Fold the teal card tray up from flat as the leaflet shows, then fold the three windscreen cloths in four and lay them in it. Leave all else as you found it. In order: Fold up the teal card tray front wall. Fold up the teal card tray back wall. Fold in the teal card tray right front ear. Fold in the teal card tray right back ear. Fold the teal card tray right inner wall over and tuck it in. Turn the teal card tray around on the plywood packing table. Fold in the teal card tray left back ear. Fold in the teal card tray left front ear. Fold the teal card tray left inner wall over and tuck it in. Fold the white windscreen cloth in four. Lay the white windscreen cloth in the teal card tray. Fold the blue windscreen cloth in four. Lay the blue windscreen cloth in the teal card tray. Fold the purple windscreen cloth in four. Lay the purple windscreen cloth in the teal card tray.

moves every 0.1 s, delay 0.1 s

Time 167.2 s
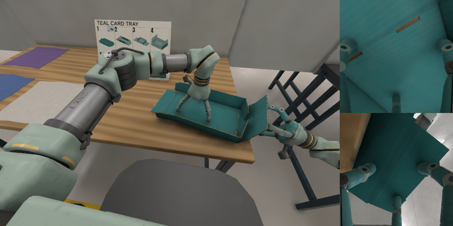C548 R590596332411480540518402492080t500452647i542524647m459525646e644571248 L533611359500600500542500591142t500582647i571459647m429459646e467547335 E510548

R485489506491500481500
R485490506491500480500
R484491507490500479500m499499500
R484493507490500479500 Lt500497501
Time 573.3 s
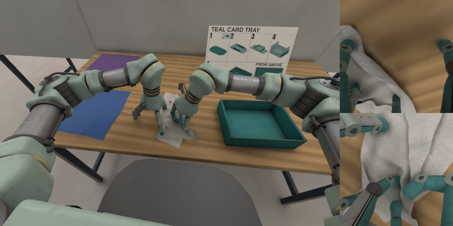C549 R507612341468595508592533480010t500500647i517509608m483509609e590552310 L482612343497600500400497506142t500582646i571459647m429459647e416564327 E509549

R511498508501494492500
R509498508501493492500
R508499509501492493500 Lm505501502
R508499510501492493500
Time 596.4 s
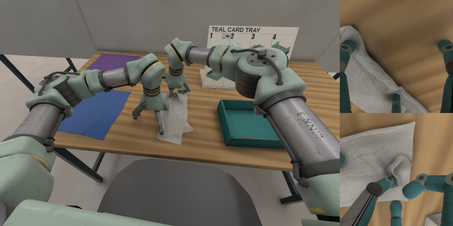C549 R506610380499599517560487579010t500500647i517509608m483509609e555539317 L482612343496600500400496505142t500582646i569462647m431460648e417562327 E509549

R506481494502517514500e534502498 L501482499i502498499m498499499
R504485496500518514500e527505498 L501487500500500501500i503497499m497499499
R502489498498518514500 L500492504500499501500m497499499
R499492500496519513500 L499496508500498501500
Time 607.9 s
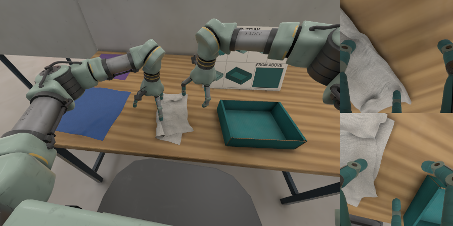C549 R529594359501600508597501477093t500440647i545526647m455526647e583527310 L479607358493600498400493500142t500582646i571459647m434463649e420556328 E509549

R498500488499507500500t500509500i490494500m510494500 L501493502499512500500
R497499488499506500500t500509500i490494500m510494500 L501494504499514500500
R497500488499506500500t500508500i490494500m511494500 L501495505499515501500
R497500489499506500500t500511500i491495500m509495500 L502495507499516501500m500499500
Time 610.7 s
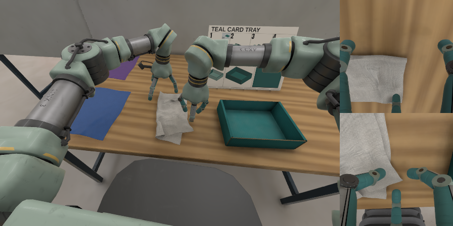C549 R520601339500600500577500436043t500470646i525515646m474515647e584533311 L487604384487599501454493589142t500582646i571459647m429459646e445544332 E509549

R498516496500502500500 L503511502500507501500
R499516498 L501513499
R499514499 L500514498
R500511499 L500512498500501500500
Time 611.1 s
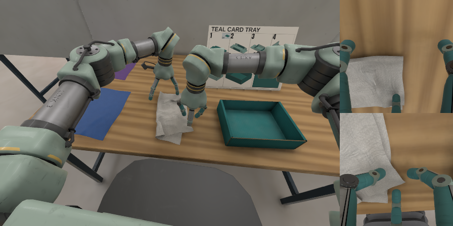C549 R520606338500600500576500435043t500470646i525515646m474515647e584536312 L488608385486599502462493592142t500582646i571459647m429459646e447546333 E509549

L500508499
L500504499
hold
hold
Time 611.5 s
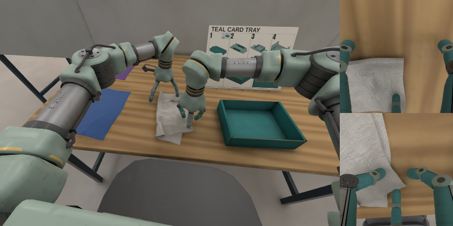C549 R520608338500600500576500435043t500470646i525515646m474515647e584537312 L488610385487599502462493592142t500582646i571459647m429459646e447547333 E509549

hold
hold
Lm499501500
R500500500
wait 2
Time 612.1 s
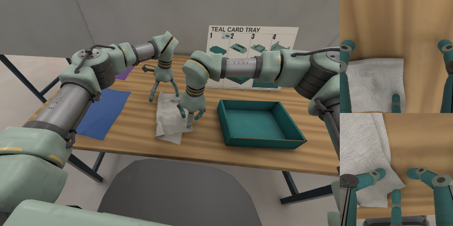C549 R520608338500600500576500434043t500470646i525515646m474515647e584538312 L488610385488599502462494592142t500582646i571459647m429458646e447547333 E509549

Lm499501501
hold
Lm499502501
Lm500502500
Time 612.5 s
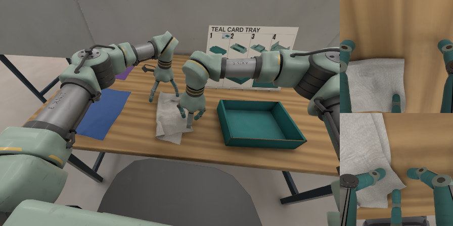C549 R520608338500600500576500434043t500470646i525515646m474515647e584538312 L488610385488599502462494592142t500582646i571459647m428458647e447547333 E509549

hold
R500500500
R500501501
R500504502
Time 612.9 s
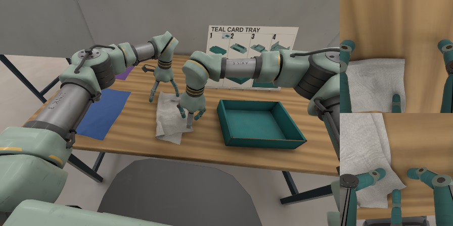C549 R520609339500600500576500434043t500470646i525515646m474515647e584538312 L488610385488599502462494592142t500582646i571459647m428459646e447547333 E509549

R500507502 Lm501502501
R500509502
R500510501
R500509500
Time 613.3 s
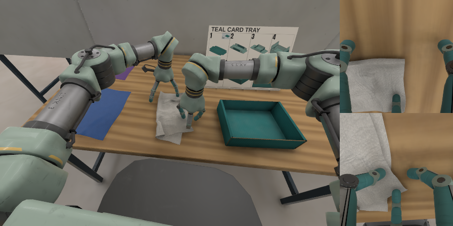C549 R520611339500600500576500435043t500470646i525515646m474515647e583539312 L488610385488599502462494592142t500582646i571459647m428459646e447547333 E509549

R500506499
R500503499
hold
hold
R499502500t500504500i496498500m504497500 Lm502502501
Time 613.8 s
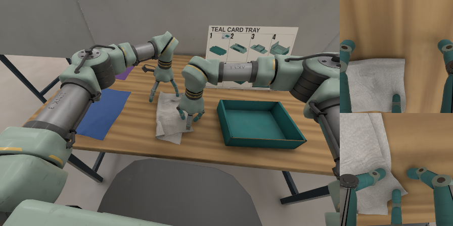C549 R520613340500600500576500434043t500471646i525515646m475515647e583540313 L488610385488599502462494592142t500582646i571459647m428459646e447547333 E509549

R498501501
R497501502t500504500i496498500m504497500
R497501502t500504500i496497500m504497500
R497501502t500504500i496497500m504498500
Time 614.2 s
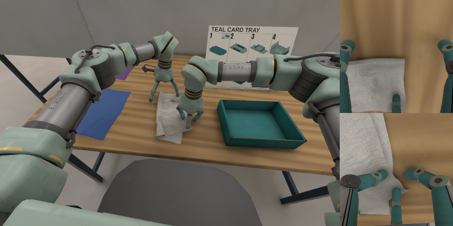C549 R519613340500600500576500434033t500476646i521512646m479512646e582540313 L488610385488599502462494592142t500582646i571459647m429459646e447547333 E509549

R497501502i496497500m504498500
R497501503t500503501i496498500m504498500
R497501503t500503501i496498500m504497500
R497501503t500503501i496498500
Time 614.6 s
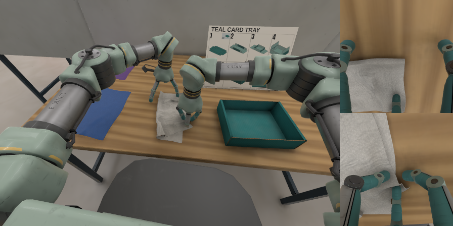C549 R518613341500600500576500435022t500481646i517509647m484510646e581541313 L488610385488599502462494592142t500582646i571459647m429459646e447547333 E509549

R497501503t500504500i496498500m504497500 Lm502502501
R497501502t500504500i496498500m504497500
R497501502t500503501i496498500 Lm503502501
R497501502t500503501i496497500m504498500
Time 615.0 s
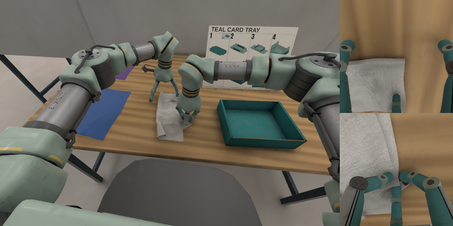C549 R517613342500600500576500435012t500486646i512507647m488507646e580541314 L488610385488599502462494592142t500582646i571459647m429459646e447547333 E509549

R497501502t500503501i496497500m504498500
Rt500504501i495497500m504497500
Rt500504501i495497500m504497500
Rt500505500i494497499m500499499 Lm503502502
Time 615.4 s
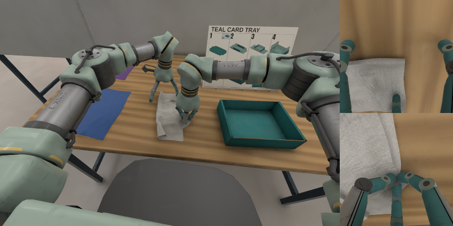C549 R516612343500600500576500434005t500491647i509505648m490507647e579541314 L488610385488599502462494592142t500582646i571459647m429459646e447547333 E509549

R500502500t500506500i493497499m500499499
Rt500501499i492496498
Rt500505497i492495495m507495496
Rt500512493i483489488m517489490
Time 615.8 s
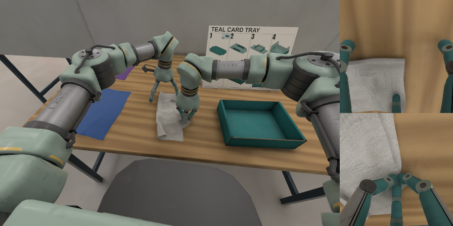C549 R516612343500600500575500434002t500493647i506504648m489507647e579540314 L488610385488599502462494592142t500582646i571459647m429459647e447547333 E509549

Rt500519489i476486481m525485484
Rt500520488i474485479m526485482
Lm503503502
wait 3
R500499498
R499497498
R499494498
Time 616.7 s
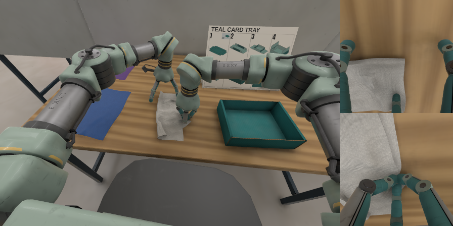C549 R516612343500600500576500434000t500495646i505504647m491506646e579540314 L488610385488599502462494592142t500582646i571459647m429459647e447547333 E509549

R499491499
R499488499500501500500 Lm503502501
R498487499500503500500
R498486498500506500500
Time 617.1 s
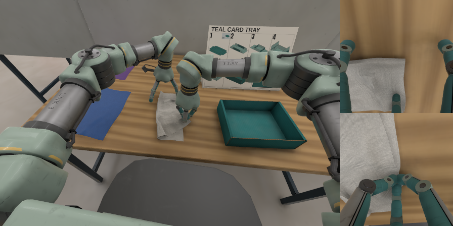C549 R516610343500600500575500434000t500495646i505504647m491506646e578539314 L488610385488599502462494592142t500582646i571459647m429459647e447547333 E509549

R496487497500508500500
R494486495500510500500
R493486494500510500500
R492486493500510500500
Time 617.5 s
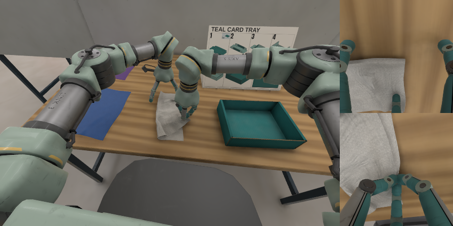C549 R514606342500600500569500427000t500495646i505504647m491506646e578537314 L488610385488599502462494592142t500582646i571459647m429459646e447547333 E509549

R493489494500508500500
R494492495500506500500
R496495496 Lm503503502
hold
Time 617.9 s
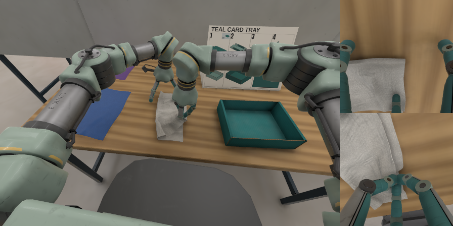C549 R512603341500600500563500423000t500495646i505504647m491505647e576535314 L488610385488599502462494592142t500582646i571459647m429459646e447547333 E509549

hold
hold
hold
hold
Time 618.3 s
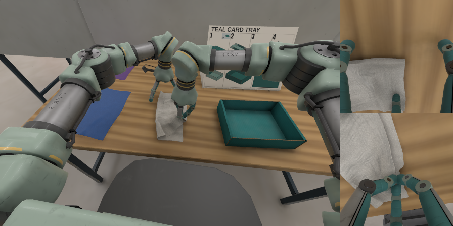C549 R512603340500600500563500422000t500495646i505504647m491505647e576535314 L488610385488599502462494592142t500582646i571459647m429459647e447547333 E509549

hold
Lm503503501
hold
hold
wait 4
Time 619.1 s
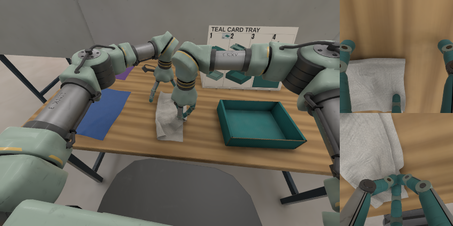C549 R512603340500600500563500422000t500495646i505504647m491506647e576535314 L488610385488599502462494592142t500582646i571459647m429459646e447547333 E509549

hold
Lm503503502
hold
hold
hold
hold
Lm504503502
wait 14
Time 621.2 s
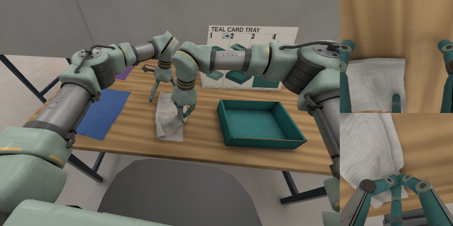C549 R512603340500600500563500422000t500496646i504505647m490506647e576535314 L488610385488599502462494592142t500582646i571459647m429459647e447547333 E509549

hold
Lm503502502
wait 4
R500499498500501500500
R498499495500502500500
R497499491500505500500
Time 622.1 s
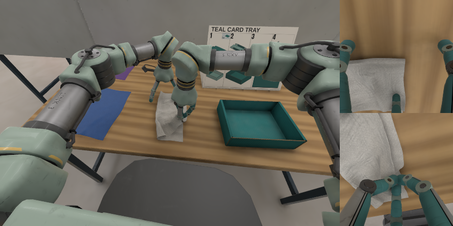C549 R512603340500600500563500422000t500496646i504505647m490506647e576535314 L488610385488599502462494592142t500582646i571459647m429459647e447547333 E509549

R495500486500507500500 L499502498
R494501484500509500500
R494502483500510500500
R495503485500510500500
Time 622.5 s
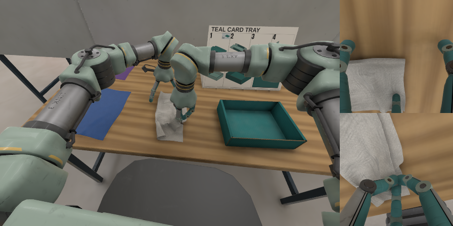C549 R511603337500600500557500418000t500496646i504505647m490506647e576536314 L488610385488599502462494592142t500582646i571459647m429459647e447547333 E509549

R497503486500510500500
R499506487500508500500 Lm504503501
R500508489500507500500
R501512490500506500500
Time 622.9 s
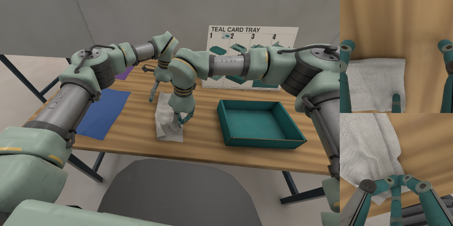C549 R510605333500600500549500413000t500496646i504505647m490505647e577538314 L488610385488599502462494592142t500582646i571459647m429459647e447547333 E509549

R501513491500505500500
R501514493500504500500
R501513495500503500500
R501511497
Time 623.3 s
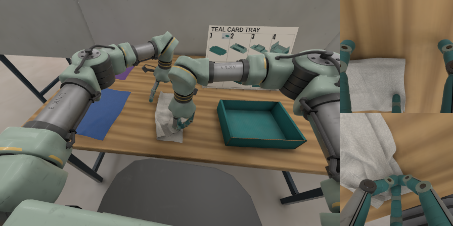C549 R510609330500600500544500410000t500496646i504505647m490505647e577541314 L488610385488599502462494592142t500582646i571459647m429459646e447547333 E509549

R500510498
R500507498
R500505499 Lm504502502
hold
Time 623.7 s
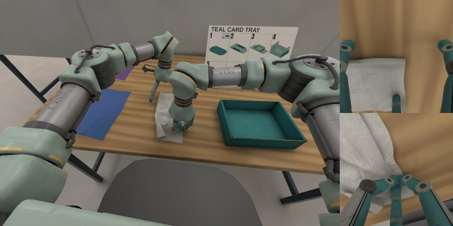C549 R510612330500600500543500410000t500496646i504505647m490505647e577543314 L488610385488599502462494592142t500582646i571459647m429459646e447547333 E509549

Lm504502503
hold
hold
hold
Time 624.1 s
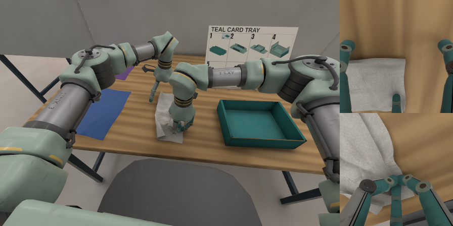C549 R510612330500600500543500410000t500496646i504505647m490505647e577543315 L488610385488599502462494592142t500582646i571459647m429459647e447547333 E509549

hold
Lm504502501
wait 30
R500502499t500516490i478484481m525486482 Lm504501501
R500501499t500503495i491491490m513493490
Rt500485500i511503498m494504498
